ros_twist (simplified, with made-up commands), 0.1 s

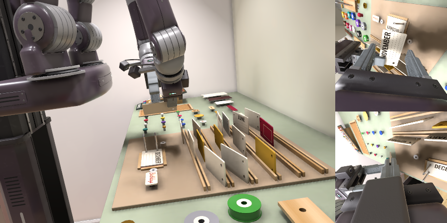R 331 -99 143, 2 71 -71, -1 -71 -71, 2. L 287 -59 152, -1 -71 -70, 1 70 -71, 70. Base. Camera 275 -832 292, 5 97 -23, 99 -9 -12

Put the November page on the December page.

right_twist: {linear: {x: 0.000, y: 0.000, z: 0.000}, angular: {x: 0.00, y: 0.00, z: 0.00}}
right_gripper: {position: 0.000}
left_twist: {linear: {x: 0.012, y: -0.008, z: -0.014}, angular: {x: 0.00, y: 0.00, z: 0.00}}
left_gripper: {position: 0.070}
cmd_vel: {linear: {x: 0.000, y: 0.000}, angular: {z: 0.00}}
